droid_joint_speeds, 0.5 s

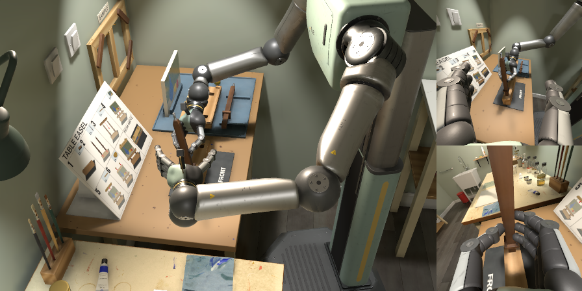R joints 11 21 -14 79 -64 5 106, 528 -39 176, 27 91 -31, 93 -34 -17, 14, tips 0 -16 144, 23 15 146, 0 16 146, -23 12 145. L joints 45 49 -46 70 -77 53 98, 535 189 356, -7 -99 -15, -100 7 -1, 126, tips 0 76 145, 23 -74 147, 0 -74 147, -23 -74 147. Torso joints 930. Base. Camera 540 1180 1249, -7 -75 -66, -99 12 -3

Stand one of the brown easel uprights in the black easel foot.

[0.00, -0.01, -0.02, -0.06, 0.02, 0.03, -0.06, 1.00, 0.000, 0.000, 0.000, 0.000, 0.000, 0.000, 0.000, 0.000, 0.000, 0.000, 0.000, 0.000, 0.00, 0.00, 0.00, 0.00, 0.00, 0.00, 0.00, 0.00, 0.000, 0.000, 0.000, 0.000, 0.000, 0.000, 0.000, 0.000, 0.000, 0.000, 0.000, 0.000, 0.000, 0.000, 0.000, 0.000]
